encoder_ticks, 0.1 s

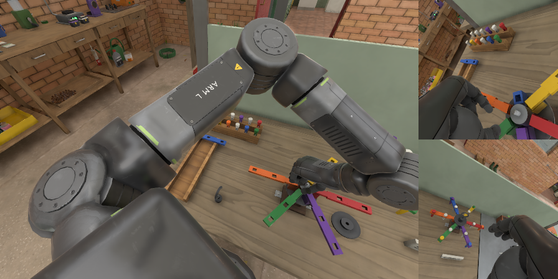R joints 118 53 -61 98 -94 112 -137, 416 -288 509, 0 0 -100, 100 0 0, 96, tips 15 -12 123, 21 106 124, 4 106 125, -13 107 122, -28 104 102. L joints 105 1 -114 95 98 -103 160, 388 33 139, -12 4 -99, -28 -96 0, 12, tips 16 -28 124, 16 -65 125, 7 -45 64, -10 -42 56, -22 -41 51. Torso joints 320. Base. Head 45 48. Camera 59 52 588, 45 47 -75, 71 -71 -2
3392,2653,1358,3164,983,3320,484,96,15,-12,123,21,106,124,4,106,125,-13,107,122,-28,104,102,3248,2058,756,3126,3160,872,3869,12,16,-28,124,16,-65,125,7,-45,64,-10,-42,56,-22,-41,51,320,0,0,2048,2560,2595

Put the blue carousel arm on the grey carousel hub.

3395,2649,1358,3160,983,3322,484,96,15,-12,123,21,106,124,4,106,125,-13,107,122,-28,104,102,3290,2164,750,3287,3047,932,3736,15,16,-26,124,15,-68,125,7,-44,70,-10,-41,61,-21,-39,56,319,0,0,2048,2559,2594
